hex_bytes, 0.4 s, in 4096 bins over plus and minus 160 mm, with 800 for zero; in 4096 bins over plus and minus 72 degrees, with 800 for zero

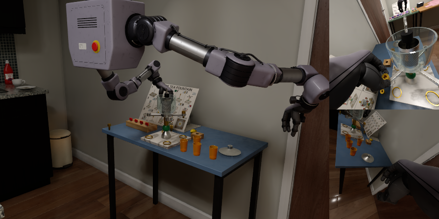R 509 344 1060, -5 100 2, -6 -3 100, 34, tips 14 22 125, 23 70 125, 5 71 125, -11 40 66, -27 38 60. L 10 367 1621, -3 97 -23, -98 2 21, 14, tips 15 -31 125, 22 -59 126, 5 -60 125, -12 -43 55, -28 -40 51. Base. Camera 562, 0 24 97, 100 -1 0

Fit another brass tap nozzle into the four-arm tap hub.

800800800800800800A588008008008008008008008008008008008008008008007E180387C800800800FE7800800800800800800800800800800800800800800800800800800
